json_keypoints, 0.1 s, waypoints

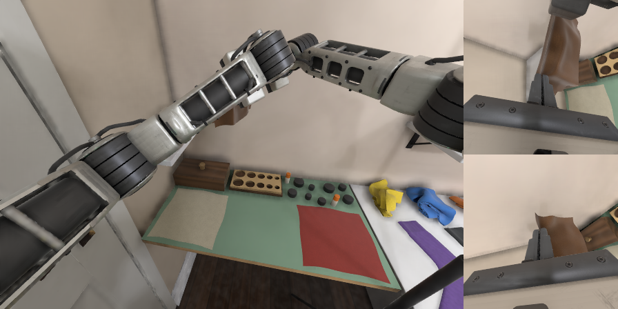R 756 -79 490, 83 35 -44, -28 -43 -86, 2. L 622 10 490, 82 35 -45, -28 -44 -85, 2. Base. Head 0 34. Camera 128 0 616, 83 0 -56, 0 -100 0
{"right": {"points": [656.5, -120.7, 543.0, 758.7, -74.0, 499.5, 752.6, -83.3, 480.7]}, "left": {"points": [523.2, -31.3, 544.2, 619.0, 5.5, 481.2, 625.1, 15.0, 499.7]}, "base": [0.0, 0.0, 0.000], "head": [0.001, 0.599]}

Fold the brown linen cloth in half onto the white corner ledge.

{"right": {"points": [657.2, -120.5, 547.3, 759.4, -74.0, 503.6, 753.9, -82.5, 486.4]}, "left": {"points": [523.0, -31.2, 548.3, 619.4, 6.5, 486.7, 624.9, 15.1, 503.9]}, "base": [-0.2, -0.1, 0.000], "head": [0.003, 0.598]}
